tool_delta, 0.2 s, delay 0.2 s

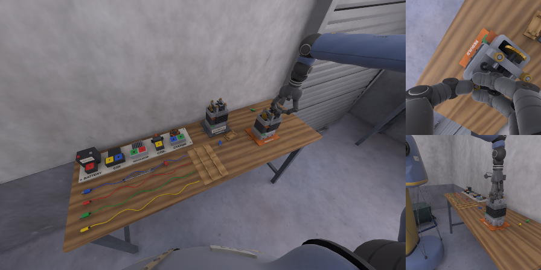R 460 574 701, 0 100 0, -83 0 55, 0, tips 0 -12 158, 15 7 159, -15 8 160. Base. Head -4 47. Camera 780, 0 74 67, 100 1 0

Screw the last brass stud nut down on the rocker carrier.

R502502500500499589500t500503499i500498499m500498498 B500500500 E501500
